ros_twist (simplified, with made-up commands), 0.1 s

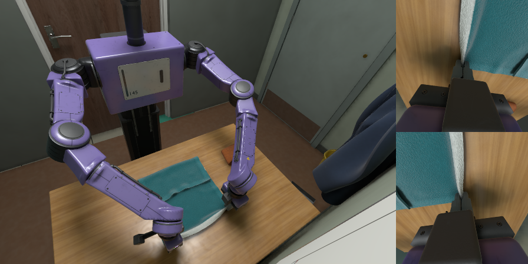R 621 -131 848, -1 0 -100, 100 2 -1, 6. L 616 131 847, 0 0 -100, -100 -2 0, 6. Base. Camera 811 -199 1597, -58 40 -71, 50 86 8

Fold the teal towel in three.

right_twist: {linear: {x: -0.048, y: -0.003, z: 0.117}, angular: {x: 0.00, y: 0.00, z: 0.00}}
right_gripper: {position: 0.007}
left_twist: {linear: {x: -0.042, y: -0.003, z: 0.126}, angular: {x: 0.00, y: 0.00, z: 0.00}}
left_gripper: {position: 0.007}
cmd_vel: {linear: {x: 0.000, y: 0.000}, angular: {z: 0.00}}
